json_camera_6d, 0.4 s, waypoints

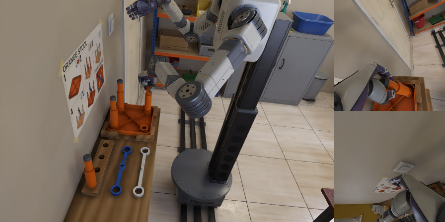R -126 -493 1072, -1 51 -86, -94 28 18, 96, tips 15 -12 123, 21 106 124, 4 106 125, -13 107 122, -28 104 102. L -93 -114 1191, -10 78 61, 52 57 -64, 19, tips 16 -30 124, 24 -64 125, 6 -64 124, -10 -40 59, -21 -40 53. Base. Camera 839, 10 -78 -62
{"right": {"position": [-0.126, -0.493, 1.072], "rotation": [-0.337, -0.814, -0.473, -0.942, 0.283, 0.183], "gripper": 0.096, "thumb": [0.015, -0.012, 0.123], "index": [0.021, 0.106, 0.124], "middle": [0.004, 0.106, 0.125], "ring": [-0.013, 0.107, 0.122], "little": [-0.028, 0.104, 0.102]}, "left": {"position": [-0.093, -0.114, 1.191], "rotation": [0.849, -0.254, 0.462, 0.518, 0.566, -0.641], "gripper": 0.019, "thumb": [0.016, -0.030, 0.124], "index": [0.024, -0.064, 0.125], "middle": [0.006, -0.064, 0.124], "ring": [-0.010, -0.040, 0.059], "little": [-0.021, -0.040, 0.053]}, "base": [0.000, 0.000, 0.000]}

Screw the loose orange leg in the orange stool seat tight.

{"right": {"position": [-0.126, -0.493, 1.072], "rotation": [-0.337, -0.814, -0.474, -0.941, 0.283, 0.183], "gripper": 0.096, "thumb": [0.015, -0.012, 0.123], "index": [0.021, 0.106, 0.124], "middle": [0.004, 0.106, 0.125], "ring": [-0.013, 0.107, 0.122], "little": [-0.028, 0.104, 0.102]}, "left": {"position": [-0.094, -0.114, 1.190], "rotation": [0.987, 0.156, -0.036, -0.124, 0.604, -0.787], "gripper": 0.004, "thumb": [0.015, -0.045, 0.119], "index": [0.023, -0.054, 0.122], "middle": [0.006, -0.058, 0.122], "ring": [-0.010, -0.041, 0.057], "little": [-0.021, -0.041, 0.051]}, "base": [0.000, 0.000, 0.000]}
